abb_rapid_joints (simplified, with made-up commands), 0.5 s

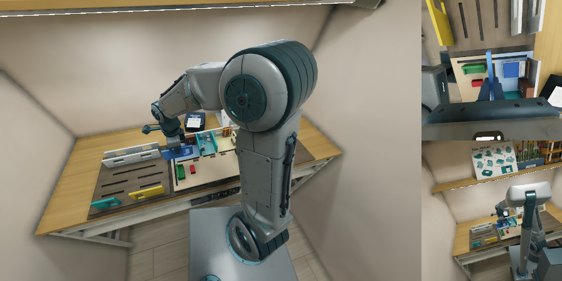R joints -22 13 18 116 -5 51 -57, 389 260 137, 1 1 -100, 98 18 1, 7. Torso joints 496. Base. Camera 1 143 644, 65 -6 -76, -9 -100 0
MoveAbsJ [-22.1,13.3,18.4,115.7,-5.3,51.4,-56.9], v10, fine, tool0;
g_MoveTo 7.4;
Set_torso [495.7];
Set_base [0.0,0.0,0.0];

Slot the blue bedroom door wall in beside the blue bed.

MoveAbsJ [-18.7,15.6,16.4,120.5,-6.4,44.4,-61.1], v150, fine, tool0;
g_MoveTo 6.6;
